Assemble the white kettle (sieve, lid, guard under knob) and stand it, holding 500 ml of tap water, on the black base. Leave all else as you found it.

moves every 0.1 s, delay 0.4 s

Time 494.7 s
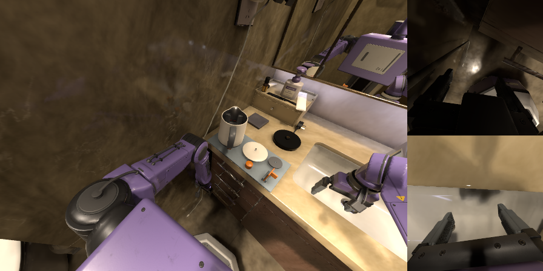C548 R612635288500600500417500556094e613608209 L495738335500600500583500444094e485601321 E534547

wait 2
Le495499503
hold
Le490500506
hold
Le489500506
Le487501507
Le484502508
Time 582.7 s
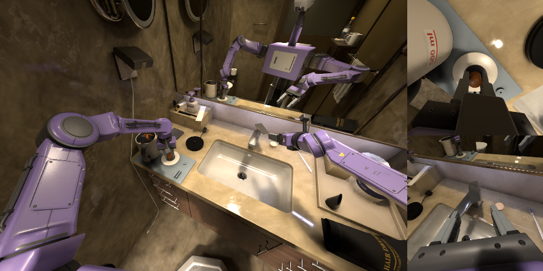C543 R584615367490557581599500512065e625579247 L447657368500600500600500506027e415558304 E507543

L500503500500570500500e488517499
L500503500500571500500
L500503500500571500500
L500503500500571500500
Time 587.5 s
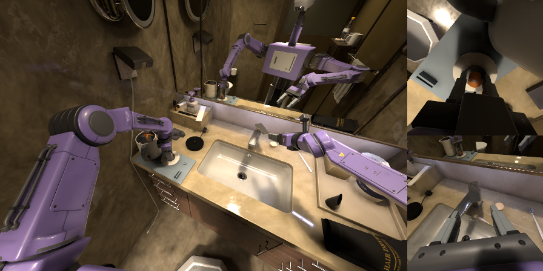C543 R584615367491557581599500512065e625579246 L447657368500600500476500597037e430550304 E507543

hold
hold
hold
L500500500500503500500
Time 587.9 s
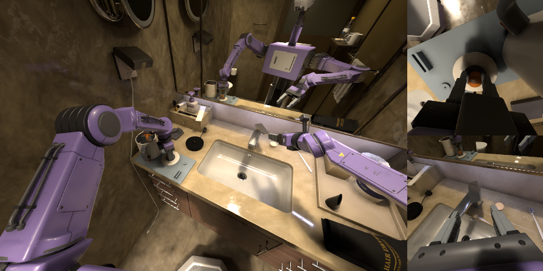C543 R584615367490557581599500512065e625579246 L447657368500600500448500585037e434550304 E507543

L500501500500515500500e491502500
L500501500500530500500
L500502499500547500500
L500503499500560500500
L500503499500567500500
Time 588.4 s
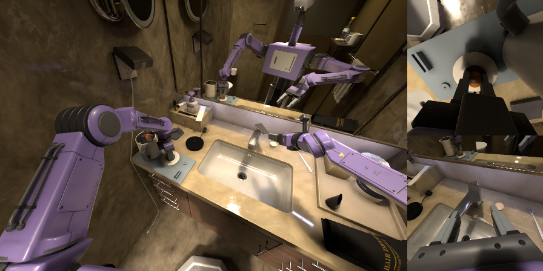C543 R584615367490557581599500512065e625579246 L447657368500600500448500585027e433550304 E507543

L500504499500570500500e477511502
L500504499500570500500e475512501
L500504499500570499500e475514501
L500504499500570499500e476514500
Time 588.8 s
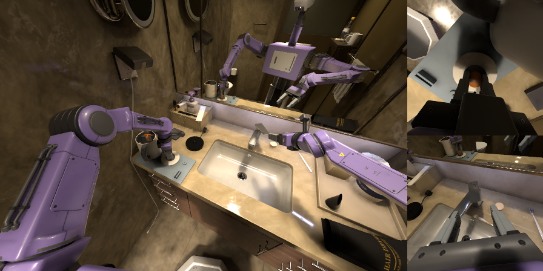C543 R584615367490557581599500512065e625579246 L447657368500600500490500600027e429551304 E507543

L500504499499571499500e479515500
L500504499499571500500e480516500
L500504499499571500500
L500504499499570500500
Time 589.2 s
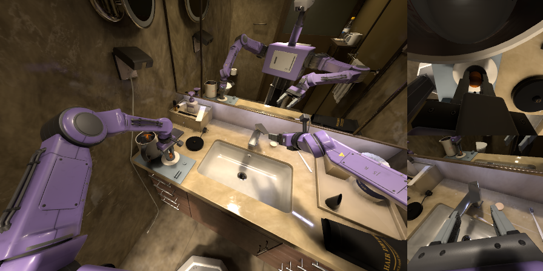C543 R584615367490557581599500512065e625579247 L447657368499600501565500576026e421554304 E507543

L500504499499570500500
L500504499499570500500e486517500
L500504499499571500500e486517499
L500504499499571500500e487518499
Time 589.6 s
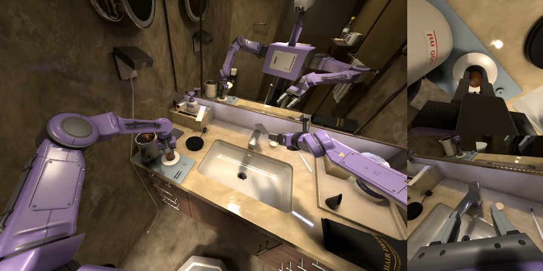C543 R584615367490557581599500512065e625579247 L447657368500600501600500505026e415558304 E507543

L500504499499571500500e489517499
L500504499499570500500e490517499
L500504499500570500500
L500504499500570500500
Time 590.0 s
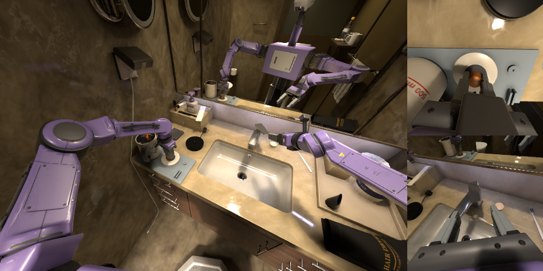C543 R584615367490557581599500512065e625579247 L447657368500600500573500432026e410563304 E507543

L500504499499571500500
L500503499499571500500e494513499
L500503499499571500500
L500503499500571500500e493516499
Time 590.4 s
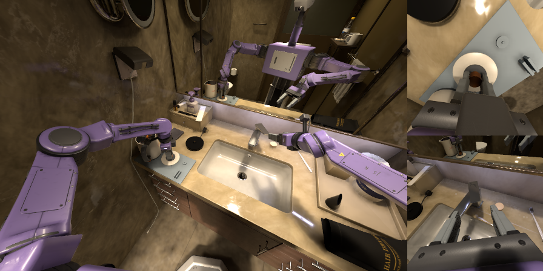C543 R584615367490557581599500512065e625579247 L447657368500600500501500400027e406568303 E507543

L500503500500569500500
L500503500500563500500
L500503500500553500500
L500503500500535500500
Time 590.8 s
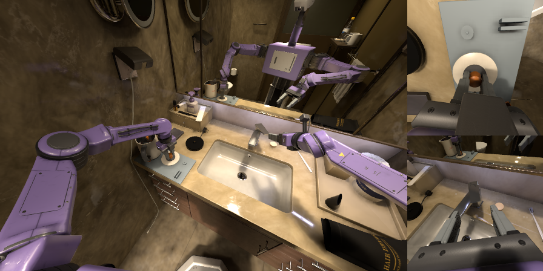C543 R584615367490557581599500512065e625579247 L447657368500600500428500430027e404572303 E507543

hold
hold
hold
hold
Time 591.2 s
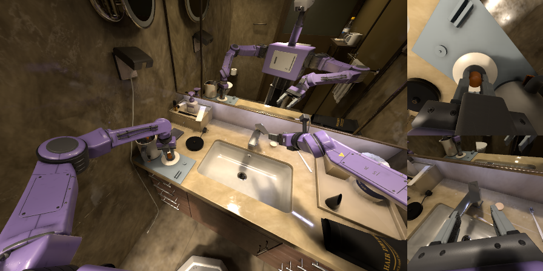C543 R584615367490557581599500512065e625579247 L447657368500600500400500497027e402575303 E507543

L500503499500485500510
L500502499500469500500e501499501
L500500500500451500500
L500498500500440500500
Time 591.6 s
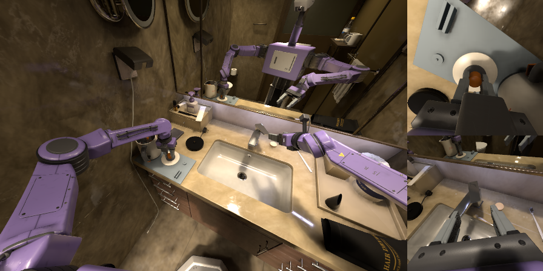C543 R584615367490557581599500512065e625579247 L447657368500600500401500512027e402576302 E507543

L500497500500433500500
L500497500500431500500e506488502
L500498500499430500500
L500499500500430500500
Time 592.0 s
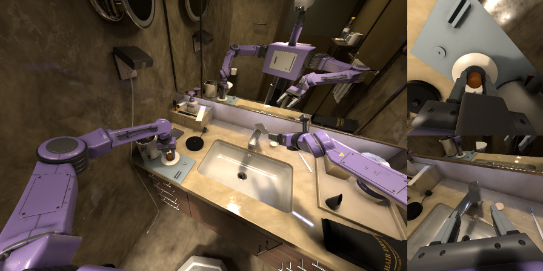C543 R584615367490557581599500512065e625579246 L447658368500600500401500485037e402575302 E507543

L500500499500429500500e507488502
L501500500500429500500
L500500500500430500500
L500500500499430500500e510489502
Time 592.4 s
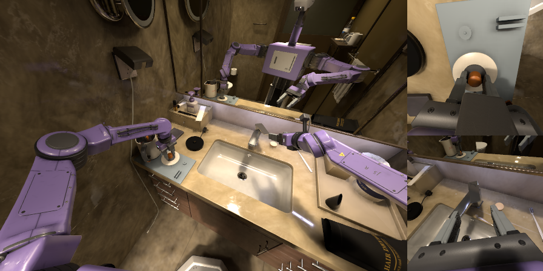C543 R584615367490557581599500512065e625579246 L447657368500600500440500420037e404571303 E507543

L500499500500430500500
L500500500500430500500
L500499500500430500500
L500500499500430500500e513487501
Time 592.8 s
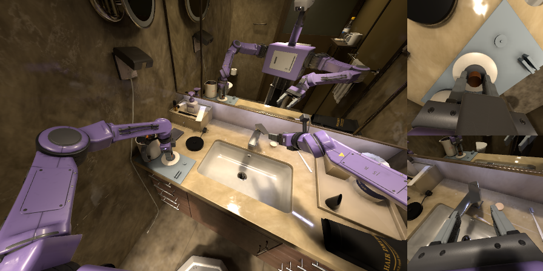C543 R584615367490557581599500512065e625579246 L447657368500600500517500401037e407567303 E507543

L500499500500430500500
L500500500500430500500
L500500500500430500500e517487501
L499500500500429500500
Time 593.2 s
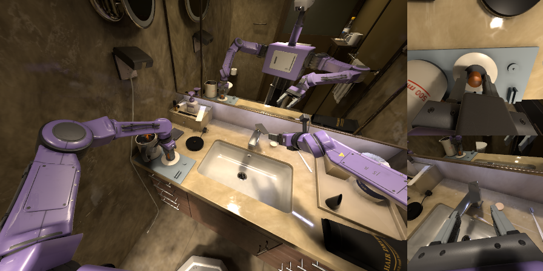C543 R584615367490557581599500512065e625579246 L447657368500600500583500444037e411562304 E507543

L500500500500429500500
L500499500500430500500e519489500
L500499500500430500500
L500499500500430500500
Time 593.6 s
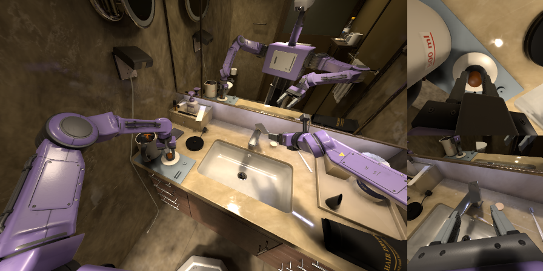C543 R584615367490557581599500512065e625579246 L447657368500600500598500522037e416557304 E507543

L500500500500430500500
L500500500500431500500e521493500
L500500500500438500500
L500500500500448500500
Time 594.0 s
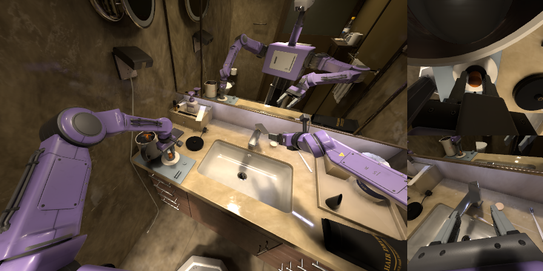C543 R584615367490557581599500512065e625579246 L447657368500600500551500586037e422553304 E507543

L499500500500466500500
hold
hold
L500500500500499500464
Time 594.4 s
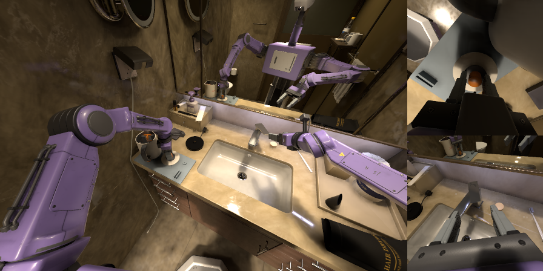C543 R584615367490557581599500512065e625579246 L447657368500600500475500597037e430551304 E507543

hold
hold
hold
L500500500500503500500
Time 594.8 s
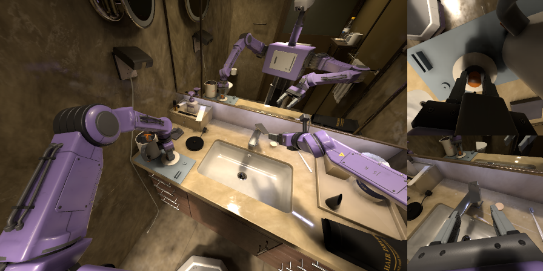C543 R584615367490557581599500512065e625579246 L446657368500600500447500585037e433550304 E507543

L500501500500515500500
L500501500500530500500
L500502499500546500500e484505501
L500503499500558500500
L500503499500565500500
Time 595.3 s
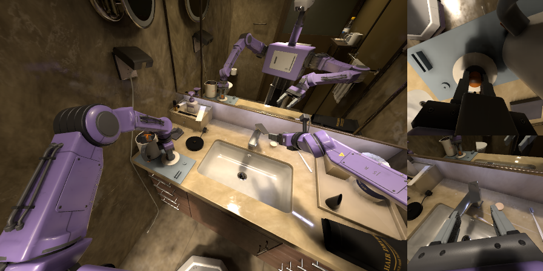C543 R584615367490557581599500512065e625579246 L447657368500600500448500585027e433550304 E507543

L500504499500568500500e477510501
L500505499500569500500e476512501
L500505499500569500500e476514501
L500506499500569500500
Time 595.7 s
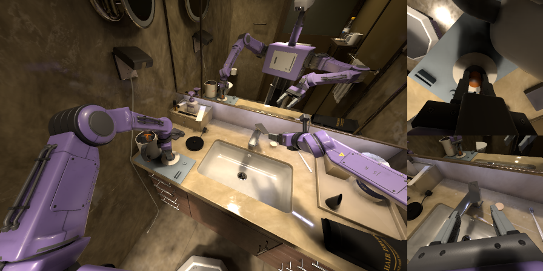C543 R584615367490557581599500512065e625579246 L447657368500600500489500599027e429551304 E507543

L500506499499568499500
L500507499499568500500
L500507499499568500500e482517500
L500508498499569500500e482517499
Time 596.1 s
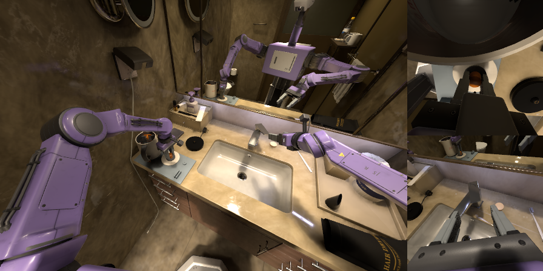C543 R584615367490557581599500512065e625579247 L447657369500600501563500578027e421554305 E507543

L500508498499569500500e483519500
L499508498499569500500e486518500
L499508498499569500500e488517500
L499508499499569500500e489518500
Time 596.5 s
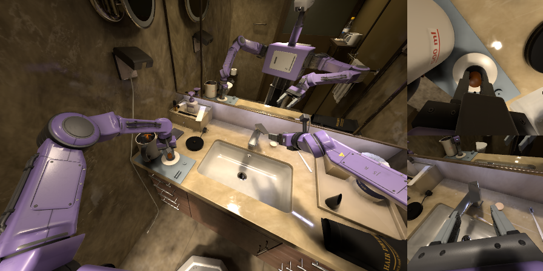C543 R584615367490557581599500512065e625579247 L447657369500600501599500511027e415558305 E507543

L499508499499569501500e490518500
L499508499499569501500
L499508499499568500500
L499508499500568500500
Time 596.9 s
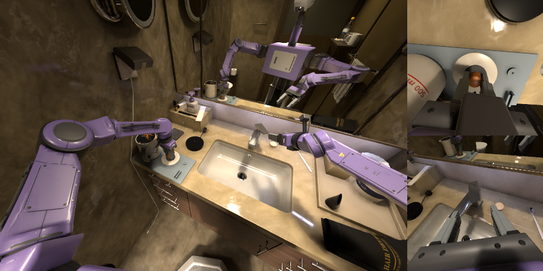C543 R584615367490557581599500512065e625579247 L447657369501600501578500437027e410563304 E507543

L499508499500569500500e492515499
L499508499500569500500e492517499
L499508499499569500500e493518499
L499508499499569500500
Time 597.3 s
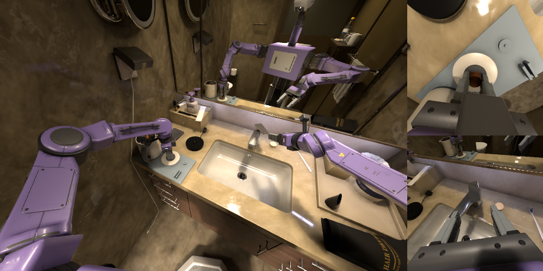C543 R584615367490557581599500512065e625579247 L447657369500600500510500400027e407568304 E507543

L499508500499567500500
L499501501500484500500e501497500
hold
hold
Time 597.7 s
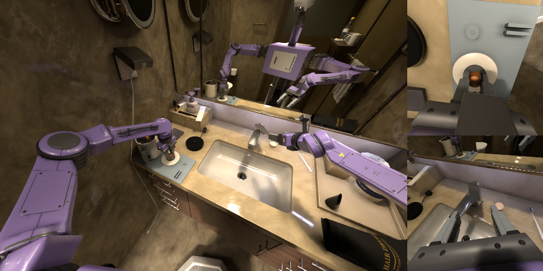C543 R584615367490557581599500512065e625579247 L447657369500600500437500423027e404572303 E507543

hold
R500500500
hold
L500500500
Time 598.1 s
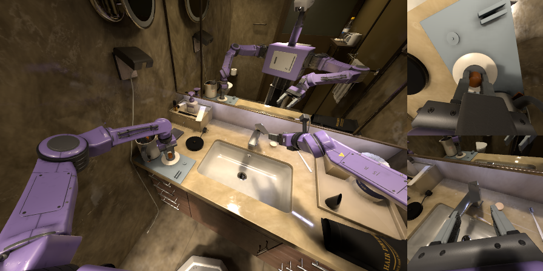C543 R584615367490557581599500512065e625579247 L447657369500600500419500441027e404573303 E507543

L501496500500497500500
L501489500500494500500
L501478500500489500500
L501468499500485500500
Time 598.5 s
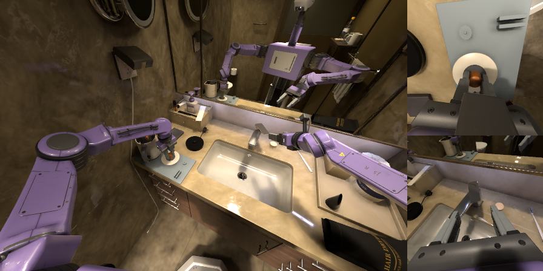C543 R584615367490557581599500512065e625579246 L447657369500600500432500427027e404572303 E507543

L501460499500481500500
L502456499500479500500
L502454499499478500500e499478494
L502454499499478500500
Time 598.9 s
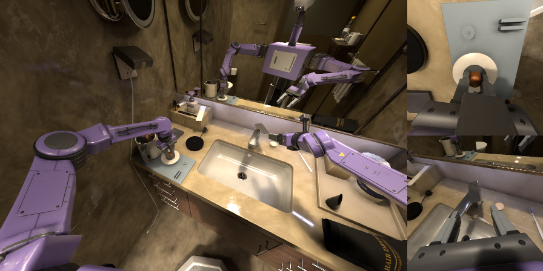C543 R584615367490557581599500512065e625579246 L447654368500600500436500423027e404570302 E507543

L501454499499478500500
L500454500500478500500
L497458501500478500500
L492464503500478500500
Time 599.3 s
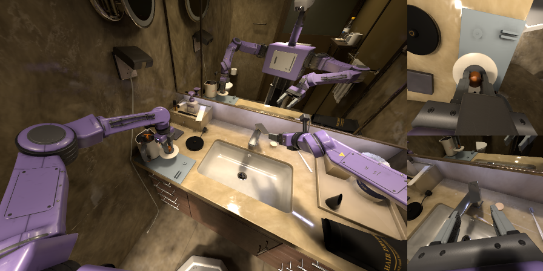C543 R584615367490557581599500512065e625579246 L448641368500600500456500410027e403562301 E507543

L483474506500478500500
L474484509500478500500e495496496
L465493512500478500500e492502497
L459500513500478500500
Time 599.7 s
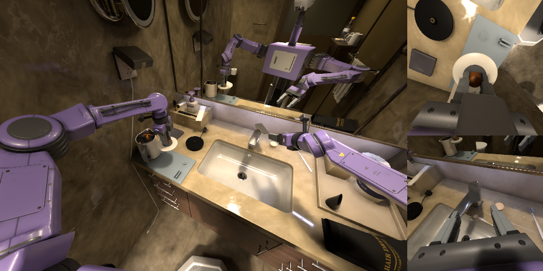C543 R584615367490557581599500512065e625579246 L448625368500600500480500402027e404555298 E507543

L455503514500478500500
L455504515500478500500
L457504514500479500500
L460504513500480501500
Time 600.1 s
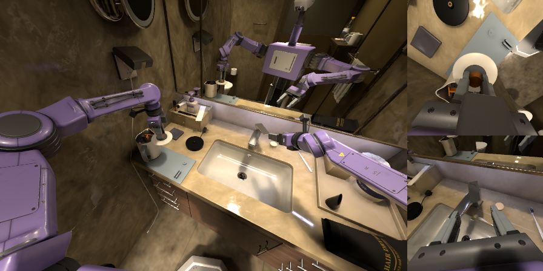C543 R584615367490557581599500512065e625579246 L440618371500600500506500400027e402552297 E507543

L468503510500484501500
L476502508500488501500
L487500504
L494500502
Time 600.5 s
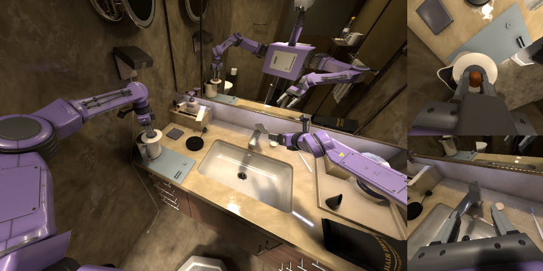C543 R584615367490557581599500512065e625579246 L426620376501600500531500405027e400554296 E507543

hold
hold
hold
L500503500
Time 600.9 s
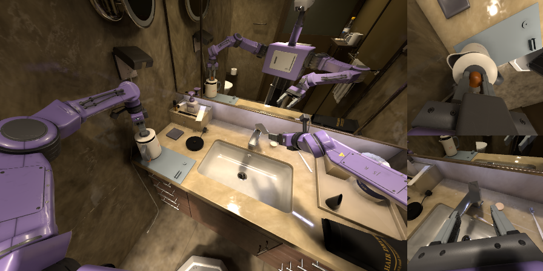C543 R584615367490557581599500512065e625579246 L417621378500600500545500411027e401555297 E507543

L501506501
L501510501
L501511501
L500511500
L500511500
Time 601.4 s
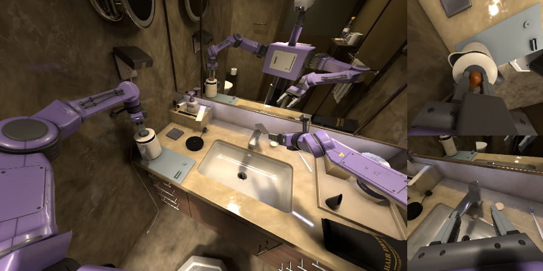C543 R584615367490557581599500512065e625579246 L416621379500600500546500411027e401556297 E507543

L500510500
L500510500
Le497507500
L500510500
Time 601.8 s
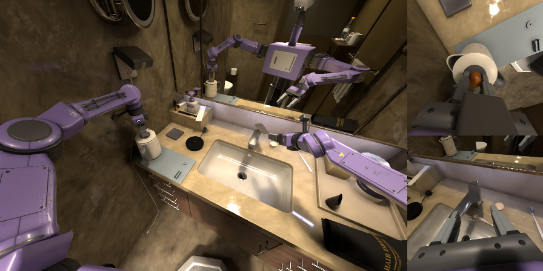C543 R584615367490557581599500512065e625579246 L416624379500600500546500411027e401557298 E507543

hold
hold
hold
L500505500
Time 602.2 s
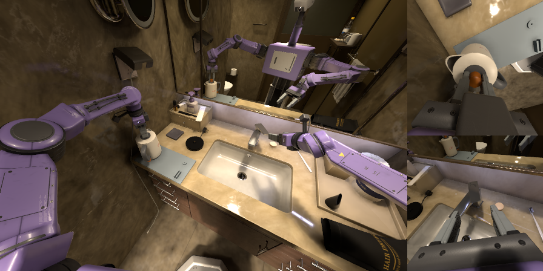C543 R584615367490557582599500512065e625579247 L416626380500600500546500411027e401558299 E507543

L500501500500500499524
L500500500
hold
L500497500500500500500
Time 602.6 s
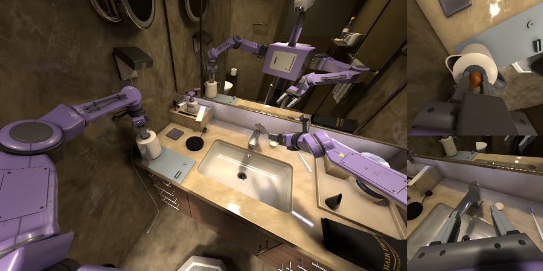C543 R584615367490557581599500512065e625579247 L416625380500600500546501411027e400558299 E507543

L500497499
L500491500
L500484500500499500500
L500481497501494499500
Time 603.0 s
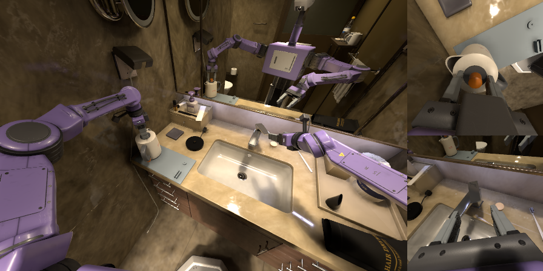C543 R584615367490557581599500512065e626579246 L416626379500600500546500411051e400558297 E507543

L501484493503489498500
L502491489505484497500
L502497488507481497500
L502501487507479496500
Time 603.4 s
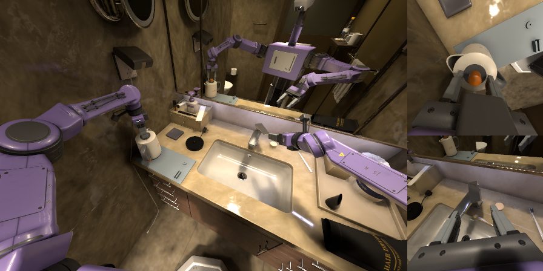C543 R584615367490557581599500512065e625579246 L416623379500600500546500411051e400557297 E507543

L502502487507478496500
L503502487507479495500
L503502486507479496500e480496480
L503502486507479496500
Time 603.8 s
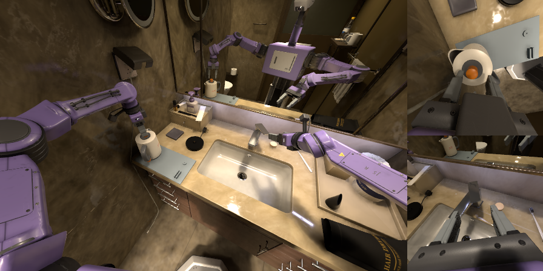C543 R584615367490557581599500512065e625579246 L417619376502600505559503419051e395553293 E507543

L502502486507479496500
L502503487507479496500
L502504486507479496500
L502505485507478496500
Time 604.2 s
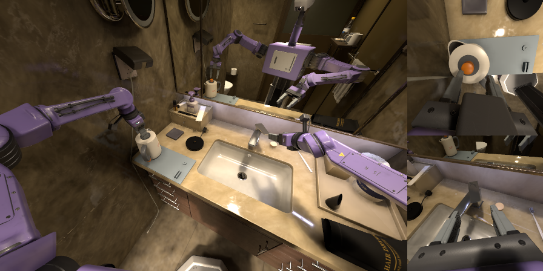C543 R584615367490557581599500512065e625579246 L418620372505599515577506437051e389550286 E507543

L501506484507478496500
L501508483507478496500e488500483
L501510482507479496500
L502511482507479496500
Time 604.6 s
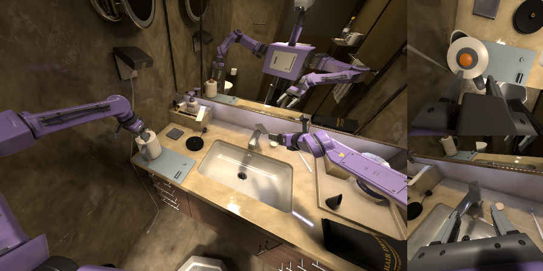C543 R584615367490557581599500512065e625579246 L418621368504597524591507458051e383549279 E507543

L502511482507479496500
L502510482506480496500
L502510483506482496500
L501508487504486497500
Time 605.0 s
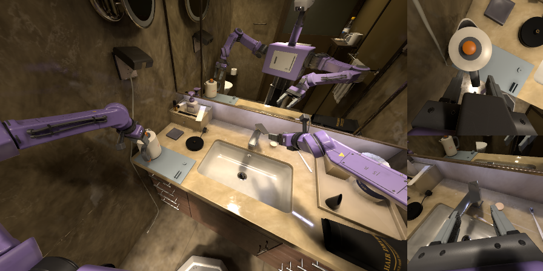C543 R584615367490557581599500512065e625579246 L419624362501594533598505483051e379548273 E507543

L501506491503490498500
L500503495501494499500
hold
hold
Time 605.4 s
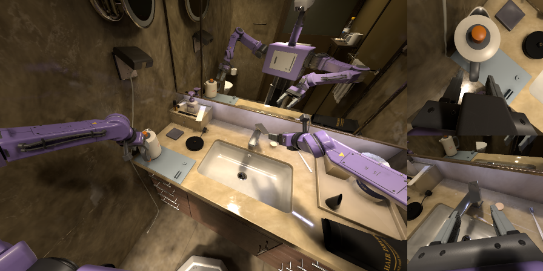C543 R584615367490557581599500512065e625579246 L419627356497592540600501506051e377547269 E507543

hold
L499508504e500506506
L499518509
L498530514
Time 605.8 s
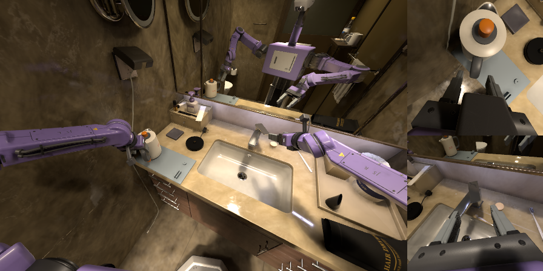C543 R584615367490557581599500512065e625579246 L420629354495591542599499516051e377547268 E507543

L498536518
L498536517
L498532515
L499525512
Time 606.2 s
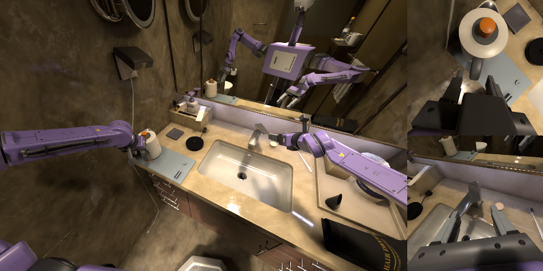C543 R584615367490557581599500512065e625579247 L419632356495591542599499516051e377548270 E507543

L499519509e505509512
L499512506
hold
hold
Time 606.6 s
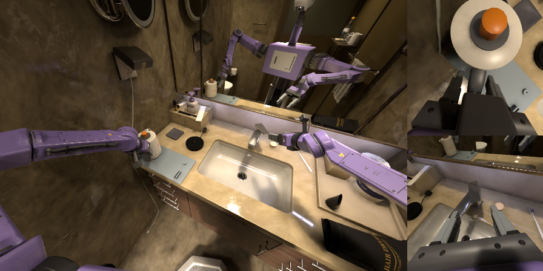C543 R584615367491557581599500511065e625579246 L419644361494591541599499516051e381550277 E507543

hold
L500500499501500500460
L500500499500500500460
L499500500500500500467
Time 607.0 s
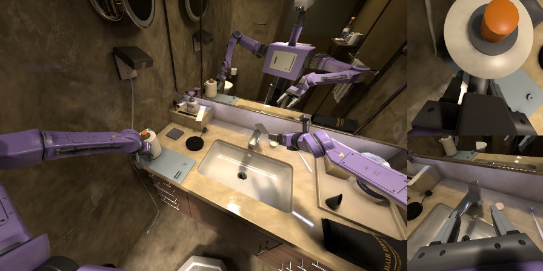C543 R584615367490557581599500512065e625579246 L418648363495591542599499516051e383552281 E507543

hold
hold
hold
L500494501
